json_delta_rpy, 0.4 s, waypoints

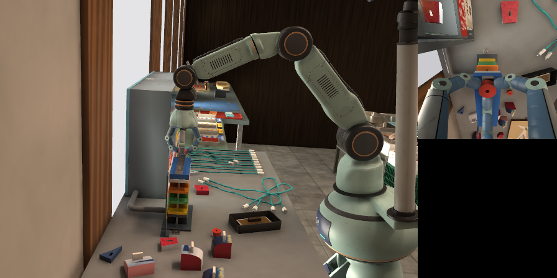R 535 -18 198, -1 1 -100, -87 49 1, 27, tips 0 -20 133, 18 11 133, -19 11 133. Base. Camera 468 1254 577, -1 -97 -25, -100 0 7

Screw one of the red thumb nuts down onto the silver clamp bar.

{"arm": {"position": {"x": -0.2, "y": 0.3, "z": -0.2}, "rotation": {"roll": 0.0, "pitch": 0.0, "yaw": -0.3}, "grip": 0.07, "thumb": {"thumb_x": 0.0, "thumb_y": 8.0, "thumb_z": -7.4}, "index": {"index_x": -13.2, "index_y": -8.0, "index_z": -10.1}, "middle": {"middle_x": 13.4, "middle_y": -7.3, "middle_z": -10.0}}, "base": {"forward": -0.1, "left": -0.2, "turn_left": 0.0}}
